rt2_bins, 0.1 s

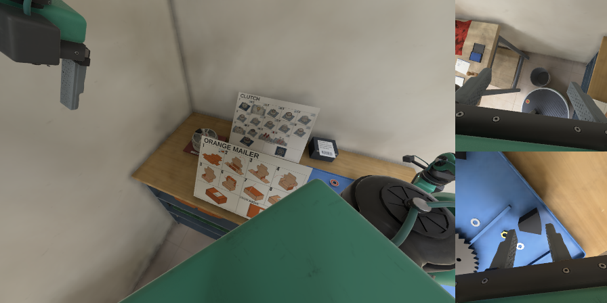R -2 -859 60, -1 0 -100, 11 -99 0, 41. L 378 99 589, 10 59 -80, 64 -66 -40, 110. Base. Head -30 49. Camera 119 -42 684, 57 -33 -75, -50 -87 0

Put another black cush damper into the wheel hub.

0 128 128 128 128 128 128 159 128 128 128 128 128 128 0 128 128 128 128 128
